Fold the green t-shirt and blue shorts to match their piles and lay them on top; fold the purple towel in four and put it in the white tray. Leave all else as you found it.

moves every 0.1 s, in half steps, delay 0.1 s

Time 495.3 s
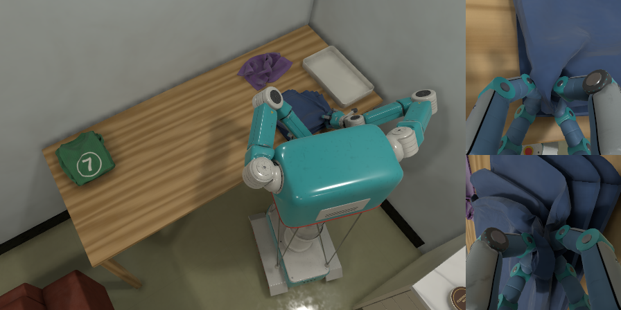C562 R614879497462568562476558422007t500491619i510500619m500511617r488500619e702823478 L571879472476567570535439571005t500512618i505500618m500494619r489500619e533799463

L495502492
R510500503
hold
Ri466500468m500470475r532500472 Li469500468m500532467r535500467
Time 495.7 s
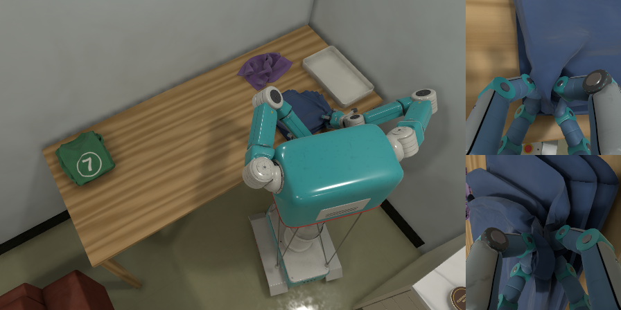C562 R614879497462569562477557421007t500491619i510500619m500511617r488500619e702823478 L571879471477568569535439571005t500512618i505500618m500494619r489500619e533798463

Rt500515488i476500481m500480486r522500483 Lt500487491i479500482m500522481r526500481
Rt500493500i501500498m500503501r499500499 Lt500506501i506500499m500496498r500500498
Rt500477504i522500504m500521506r480500505 Lt500521505i527500505m500475504r479500504
R508500503t500475504i526500504m500525506r477500504 Lt500523505i531500505m500471504r475500504
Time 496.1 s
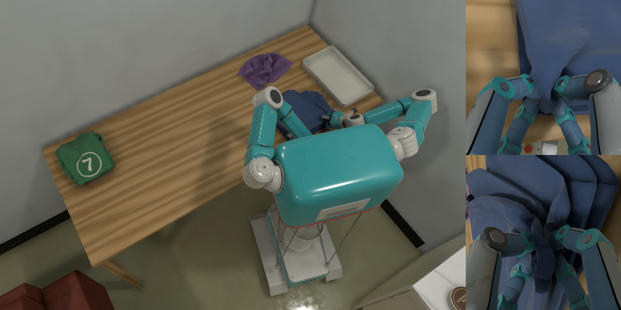C562 R614879497463569562477557422010t500489620i511500619m500512618r486500619e702823478 L571879471476568569535439571008t500514619i506500618m500493619r488500620e533798463

Rt500479502i525500503m500524504r478500503 Lt500520503i527500504m500473504r476500503
Rt500492500i511500501m500511501r489500501 Lt500508501i512500501m500487501r489500501
Rt500499500i503500500m500502500r497500500 Lt500501500i503500500m500497500r497500500
Rt500502500i499500500r501500500 Li498500500m500502500r502500500
